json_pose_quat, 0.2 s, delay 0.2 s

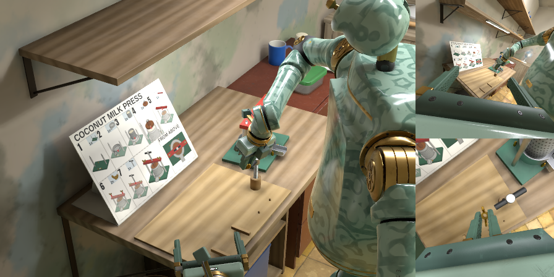R 295 -337 143, 24 -28 -93, -76 -65 0, 15. L 380 225 342, 16 -98 -7, -99 -16 5, 110. Base. Camera 322 1128 1175, 5 -84 -54, -100 -5 -2
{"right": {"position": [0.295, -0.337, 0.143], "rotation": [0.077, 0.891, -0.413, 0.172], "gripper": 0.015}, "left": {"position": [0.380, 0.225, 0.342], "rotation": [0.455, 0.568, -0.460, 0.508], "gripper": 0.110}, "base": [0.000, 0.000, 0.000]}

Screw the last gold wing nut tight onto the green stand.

{"right": {"position": [0.293, -0.414, 0.190], "rotation": [0.068, 0.909, -0.373, 0.175], "gripper": 0.000}, "left": {"position": [0.380, 0.225, 0.343]}}
